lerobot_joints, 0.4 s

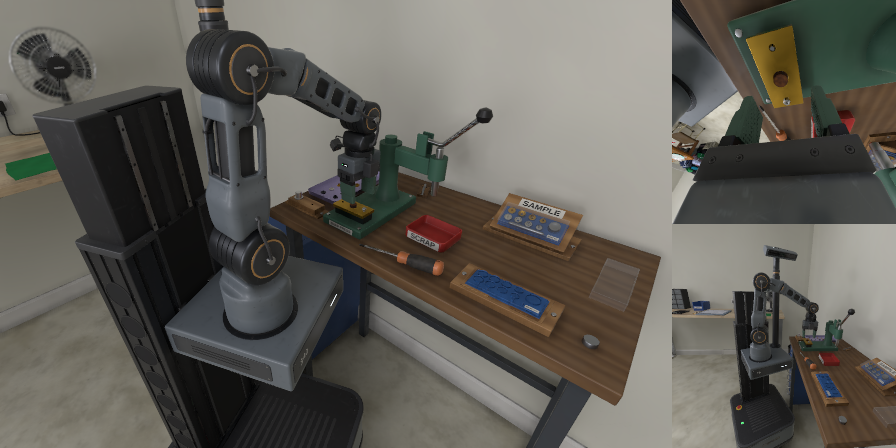R joints -68 -3 123 0 60 -86, 180 307 938, -1 0 -100, 43 90 0, 61. Torso joints 385. Base. Camera 407 -460 1345, -30 79 -53, 94 34 -1
{"j1.pos": -68.3, "j2.pos": -2.9, "j3.pos": 122.9, "j4.pos": 0.3, "j5.pos": 60.1, "j6.pos": -86.3, "grip.pos": 65, "t1.pos": 385.2, "forward.pos": 0.0, "left.pos": 0.0, "turn_left.pos": 0.0}

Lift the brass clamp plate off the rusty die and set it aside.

{"j1.pos": -68.2, "j2.pos": -2.8, "j3.pos": 122.9, "j4.pos": 0.3, "j5.pos": 60.1, "j6.pos": -86.4, "grip.pos": 65, "t1.pos": 385.2, "forward.pos": -6.2, "left.pos": -0.1, "turn_left.pos": 1.8}
